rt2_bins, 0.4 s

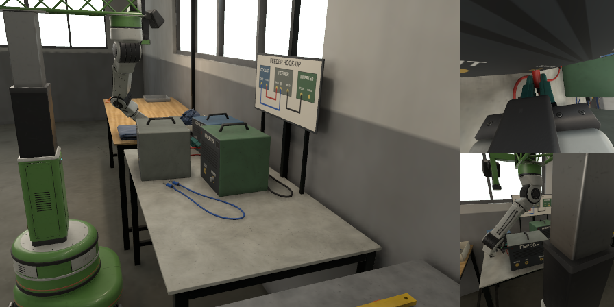R 719 163 60, 60 -66 -45, 7 -52 85, 14. Base. Camera 162 -1823 655, 34 89 -29, 94 -35 3

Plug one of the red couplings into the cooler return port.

0 133 129 128 128 128 128 255 128 128 128
